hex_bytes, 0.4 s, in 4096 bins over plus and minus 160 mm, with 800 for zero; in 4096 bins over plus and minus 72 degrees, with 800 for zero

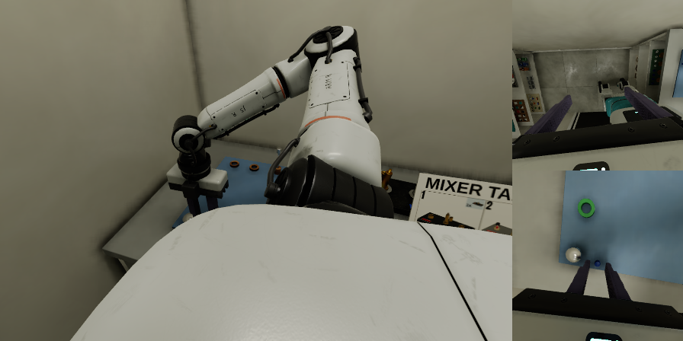R -133 466 399, 0 100 0, 97 0 -25, 37. L -278 13 -237, 0 100 0, 18 0 98, 128. Base. Head -79 37. Camera 1391, 0 60 80, 100 0 0

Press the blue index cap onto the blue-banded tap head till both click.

7FF8018AF800800800FFF800800800800800800000800800800800800
